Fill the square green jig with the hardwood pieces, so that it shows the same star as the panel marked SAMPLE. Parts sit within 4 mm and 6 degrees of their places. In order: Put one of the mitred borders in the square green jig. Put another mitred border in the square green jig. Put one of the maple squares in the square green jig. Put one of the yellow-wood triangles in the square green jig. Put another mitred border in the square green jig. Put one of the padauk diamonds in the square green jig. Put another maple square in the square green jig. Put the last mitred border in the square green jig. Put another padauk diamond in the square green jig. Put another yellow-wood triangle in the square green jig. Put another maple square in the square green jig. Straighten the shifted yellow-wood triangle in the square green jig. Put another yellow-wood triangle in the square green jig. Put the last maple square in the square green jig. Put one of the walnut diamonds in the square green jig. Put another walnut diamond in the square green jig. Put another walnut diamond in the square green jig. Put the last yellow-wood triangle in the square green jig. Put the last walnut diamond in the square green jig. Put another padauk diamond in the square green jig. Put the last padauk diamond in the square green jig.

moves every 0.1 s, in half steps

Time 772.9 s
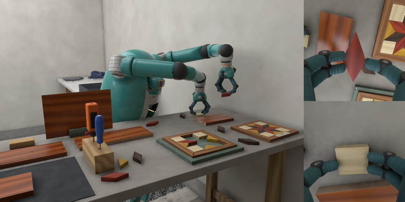C512 R571607635500600500593500537044t500466630i512528631m488527631e533533573 L602565593510599508560500420029t500525630i512479631m488479631e587509663

Rt500503501i500498499m500498499
R500500500
R500492500t500504499i500497499m500497499
R498480499t500504498
R496464491t500505498i500496499m500496499
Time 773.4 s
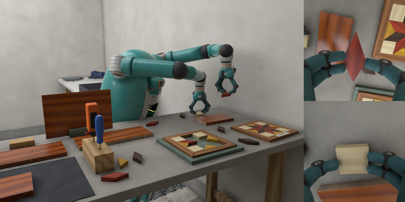C512 R571605635500600500593500537044t500467631i512528631m488528631e532531573 L602565593510599508560500420029t500525630i512479631m488479631e587509663

R494452480t500506498
R483454455e487464449
R473460429500498500500t500507497i500495498m500495498
R467460412 L500500500
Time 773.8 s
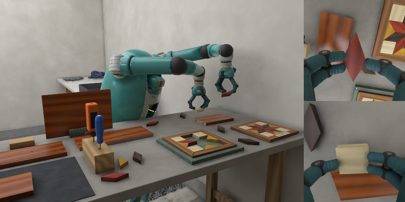C512 R567596625501600500593500538044t500467631i512528631m488528631e529525562 L602565594510599508560500420029t500525630i512479631m488479631e587509663

R467460405499496502500t500508497i500494498m500493498
R472468401499496502500
R480476399t500509496i500493497m500493497e446480420
R488486394499496502500e445484426
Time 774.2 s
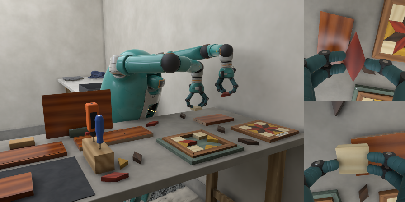C512 R561588604501600500592499540044t500467631i512528631m488528631e519520543 L602565594510599508560500420029t500525630i512479631m488479631e587509663

R496494392t500510496i500492497m500492497e446492436
R503504392499498502500e448502444
R512508392500496500500e451502453
R512516392t500512496i500491497m500490497
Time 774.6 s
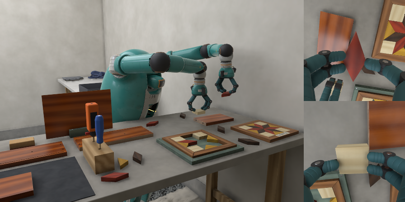C512 R561588583501600500591500542044t500467631i512528631m488528631e507519530 L602565593511599508560500420029t500525630i512479631m488479631e587509663

R514514393499498502500
R515512392497496501500t500513495i500490496m500490496
R514514393
R514514393498498499500t500514494i500489496m500489496
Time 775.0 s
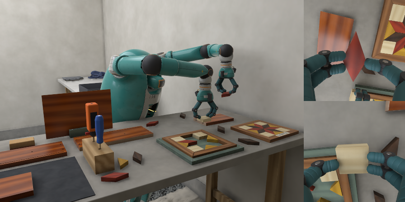C512 R565592556500600500590500545044t500467631i512528631m488528631e499522523 L602565594510599508560500420029t500525630i512479631m488479631e587509663

R514514393500496500500
R514514393
R513514395498496499500e490506494
R512514397e499506497
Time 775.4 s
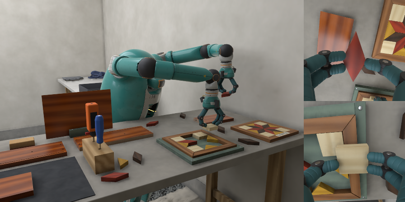C512 R568595535500600500589500546044t500467631i512528631m488528631e495524521 L602565594510599508560500420029t500525630i512479631m488479631e587509663

R513512400498498499500
R511512410
R508508425498498499500
R507508443497496501500
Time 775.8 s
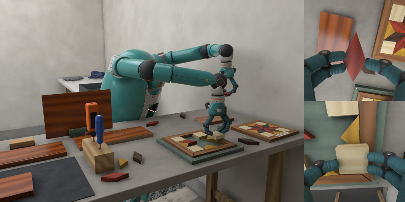C512 R570598513501600500588499548044t500467631i512528631m488528631e497527522 L602565593511599508560500420029t500525630i512479631m488479631e587509663

R506506457
R504504479
R501500494
R500500500
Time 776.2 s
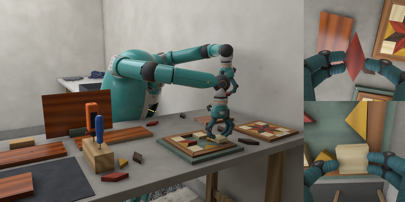C512 R571598507501600499587500549044t500467631i512528631m488528631e499529523 L602565594510599508560500420029t500525630i512479631m488479631e587509663

hold
R500500500500498500500
R497502501500486500500
R492504502500474500500
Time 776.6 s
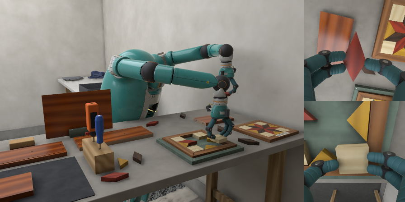C512 R571599507501600499583500556044t500467631i512528631m488528631e499529523 L602565594510599508560500420029t500525630i512479631m488479631e587509663

R489504503500468500500
R489502503502466501500
R491504504502468501500
R491506504502470501500
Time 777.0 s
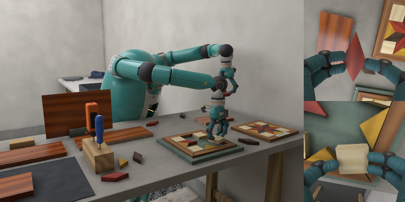C512 R569600508501600500567500574044t500467631i512528631m488528631e496529521 L602565594510599508560500420029t500525630i512479631m488479631e587509663

R494510501500482500500e495496497
R497514501500494500500
R500514500
R502516501500502500500
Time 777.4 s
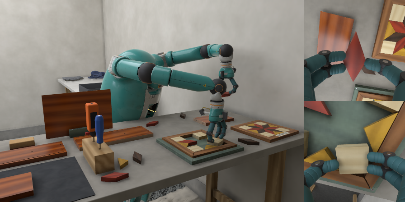C512 R568603508501600500563500578044t500467631i512528631m488528631e496530521 L602565594510599508560500420029t500525630i512479631m488479631e587509663

R503510499500516500500
R506504499500530500500
R507502497501536498500
R508502498500536500500
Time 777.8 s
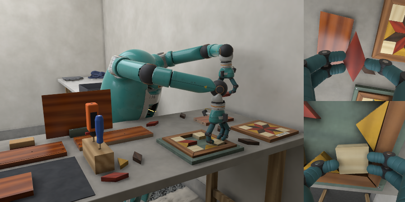C512 R569604507501600500578499562044t500467631i512528631m488528631e497531522 L602565594510599508560500420029t500525630i512479631m488479631e587509663

R509500496500532500500
R511500497498526499500
R509500496498516499500
R511502497
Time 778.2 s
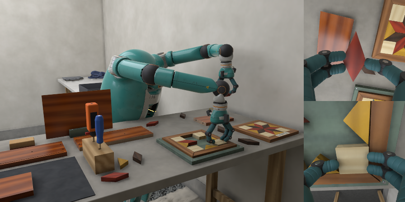C512 R571604507501600499587500549044t500467631i512528631m488528631e499532524 L602565594510599508560500420029t500525630i512479631m488479631e587509663

hold
hold
hold
R501498498t500512495i500492498m500491497
Rt500504498i500497499m500497499
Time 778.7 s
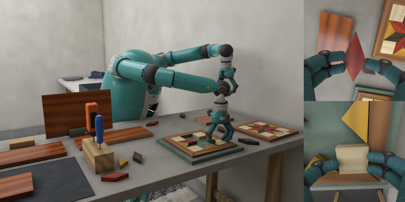C512 R572604507501600499587500549044t500467631i512527631m488527631e500532524 L602565594510599508560500420029t500525630i512479631m488479631e587509663

R501494498t500499501i500501500m500501500
R501490498t500497504i500502500m500502500
R500488500t500496505i500504500m500504500
R500490500t500499501i500506502m500506502
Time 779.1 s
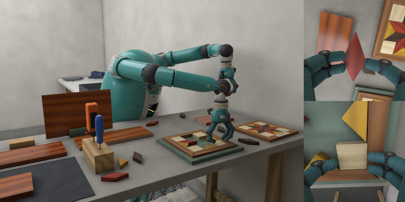C512 R572602506501600499587500549048t500464634i512529631m488529631e500531524 L602565594510599508560500420029t500525630i512479631m488479631e587509663

R500488500t500501498
R500488504
R496486521500502500500
R492486540500504500500
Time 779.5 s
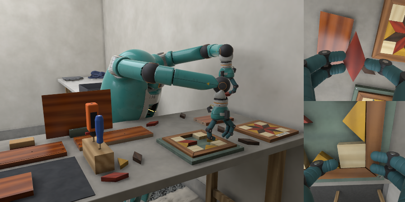C512 R572600508501600499587500549051t500465632i512533633m488533633e499529523 L602565594510599508560500420029t500525630i512479631m488479631e587509663

R487488563500506500500e480478487
R484492579502508501500e480478487
R481494592502508501500
R478496597502508501500
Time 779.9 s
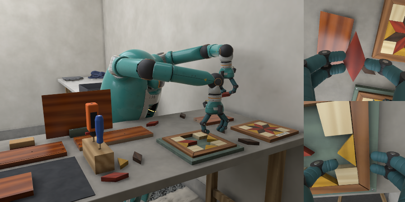C512 R569598522501600499590500544051t500465632i512534633m488533633e495526520 L602565594510599508560500420029t500525630i512479631m488479631e587510663

R480490598501510498500
R477494601502510501500
R477494601502510501500
R480494601502510501500e517488511
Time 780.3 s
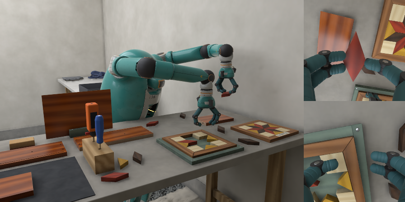C512 R563596547501600499593500537051t500465632i512534633m488533633e495524520 L602565594510599508560500420029t500525630i512479631m488479631e587509663

R480498601502508501500e523490516
R479500602500508500500e526496519
R479500602501510498500e531500522
R477504601502510501500
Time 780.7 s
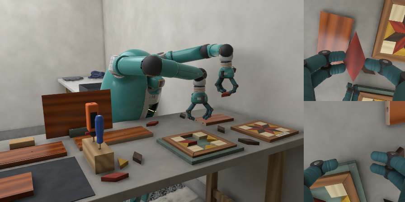C512 R558596570501600499595500531051t500465632i512534633m488533633e501522525 L602565594510599508560500420029t500525630i512479631m488479631e587509663

R479502600502510501500
R479504600502510501500
R479508600501508498500
R479508602501508498500
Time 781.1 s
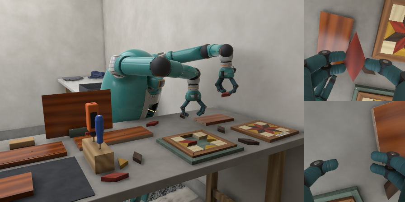C512 R553597591501600499597500524051t500465632i512534633m488533633e510524532 L602565594510599508560500420029t500525630i512479631m488479631e587509663

R477510601502510501500e551506555
R479510600502510501500
R480510598500508500500
R480506593500508500500
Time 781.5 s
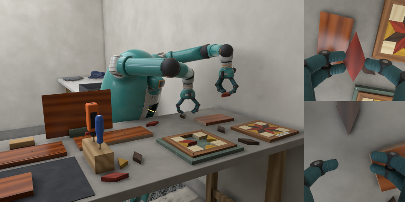C512 R548599614500600499599500517051t500465632i512534633m488533633e521526546 L602565594510599508560500420029t500525630i512479631m488479631e587509663

R480504582503508499500
R484502568503506499500
R488506554500504500500
R491510541500504500500
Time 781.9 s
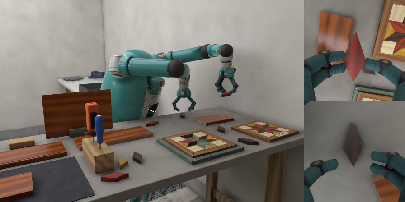C512 R545600629500600500599500512051t500465632i512534633m488533633e528529558 L602565594510599508560500420029t500525630i512479631m488479631e587509663

R495508523
R499504506
hold
hold
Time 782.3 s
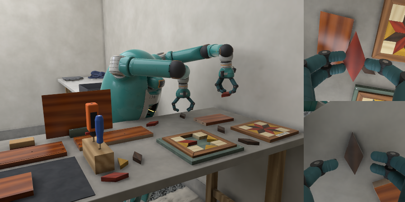C512 R544601632500600500599500511051t500465632i512534633m488533633e529530560 L602565593510599508560500420029t500525630i512479631m488479631e587509663

R499514497t500504498i500496498m500496498
R499530494i500497500m500497500
R499532494500498500500t500503498i500497498m500497498
R498524499t500503499i500498500m500498500 Lt500485491m500510496
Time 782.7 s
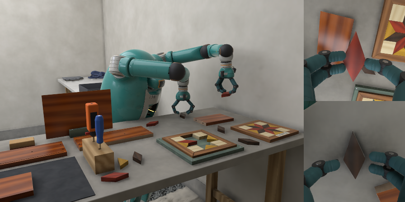C512 R544606631500600500599500512045t500469630i512531632m488531632e528533560 L602565594510599508560500420029t500525630i512479631m488479631e587509663

R500512500t500507498i500494498m500495498
R500504500t500500499i500500499m500500499
Rt500498500
hold
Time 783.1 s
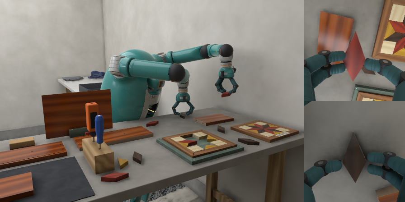C512 R544607631500600500599500512041t500471629i512529630m488529631e528534560 L602565594510599508560500420029t500524630i512478632m488478632e587509663

Rt500504501i500495500m500495500
Ri500495500m500495500
Rt500505500m500495500
Rt500503500i500495500m500495500
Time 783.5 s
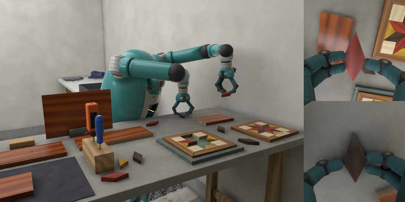C512 R544607631500600500599500512034t500474630i512525630m488525630e528534560 L602565594510599508560500420029t500524630i512478632m488478632e587509663

Rt500502500i500495500m500495500
Rt500502500i500495500m500495500
Rt500500499i500495500m500495500
Rt500501498i500498499m500498499
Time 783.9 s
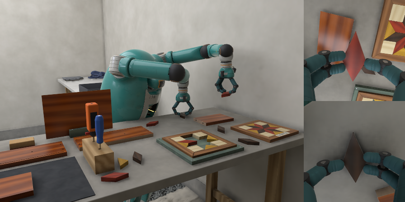C512 R544607631500600500599500512030t500475630i512522631m488521631e528534560 L602565594510599508560500420029t500524630i512478632m488478632e587509663

Rt500507496i500495497m500495497
Rt500512494i500492496m500492496
Rt500513494i500491495m500491495
R500490500t500514494i500489495m500489495e502486501
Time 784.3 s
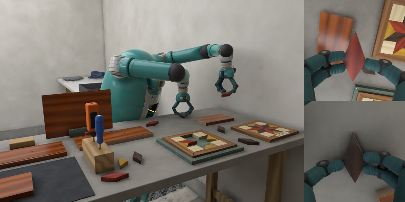C512 R544607631500600500599500512029t500475629i512521630m488521631e528534560 L602565594510599508560500420029t500524630i512478632m488478632e587509663

R500478500
R501466491
R502462478500496500500t500514493
R508470449498490499500 Lt500486492i500512494m500511495
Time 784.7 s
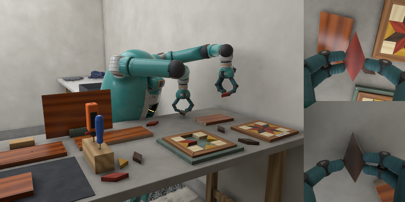C512 R544601629500600500599500513029t500475630i512521630m488521631e528529557 L602565594510599508560500420029t500524630i512478632m488478632e587509663

R511484422497486501500
R511490406497484501500
R514490398496482500500
R513490395496482500500
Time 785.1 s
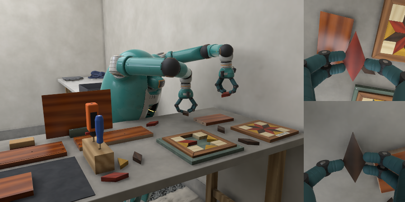C512 R547598609501600498597499525029t500475630i512521630m488521631e519525543 L602565593510599508560500420029t500524630i512478632m488478632e587509663

R513492395496482500500
R512492397496480500500e446480443
R512492397496480500500e444478449
R515492396496482500500
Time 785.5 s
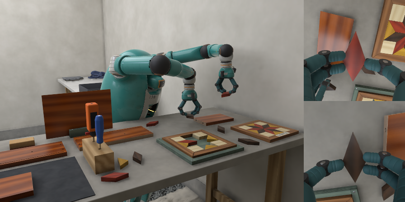C512 R549596586502600496592500539029t500475630i512521630m488521631e507521529 L602565594510599508560500420029t500524630i512478632m488478632e587509663

R513496395496482500500
R512498397497482498500
R512496397497482498500
R512498397495482497500
